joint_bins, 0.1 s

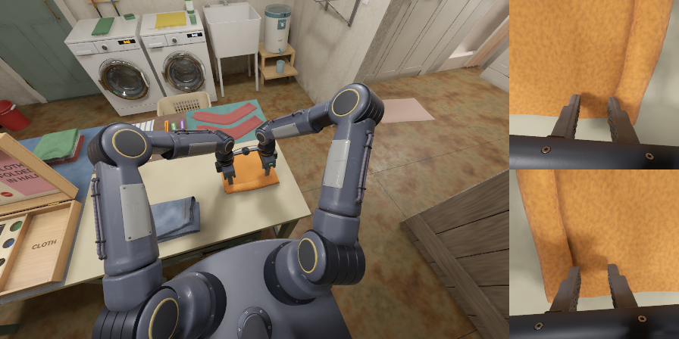R joints 15 50 19 95 -47 52 -56, 484 -202 856, -8 0 -100, 100 0 -8, 32. L joints -14 65 19 81 -42 56 -35, 484 -33 856, -7 0 -100, -100 -1 7, 32. Torso joints 554. Base. Head -16 56. Camera 43 -21 1556, 54 -16 -83, -28 -96 0

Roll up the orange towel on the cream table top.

127 125 128 132 127 126 130 27 126 126 128 130 127 128 130 28 128 128 128 128 128 128
